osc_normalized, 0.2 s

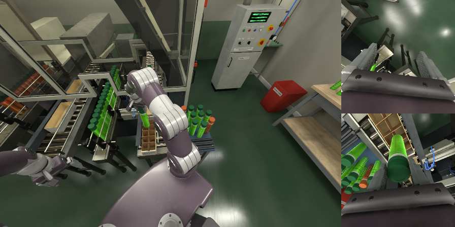R 521 -280 402, 6 -10 -99, 85 53 -1, 51. L 412 214 441, 0 0 -100, 0 100 0, 94. Base. Head -45 52. Camera -3 -53 1039, 43 -44 -79, -71 -71 0

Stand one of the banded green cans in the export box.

[0.100, 0.202, -0.001, 0.001, 0.003, 0.076, 0.14, 0.000, 0.000, 0.000, 0.000, 0.000, 0.000, -1.00, 0.000, 0.000, 0.000, 0.000, 0.000]
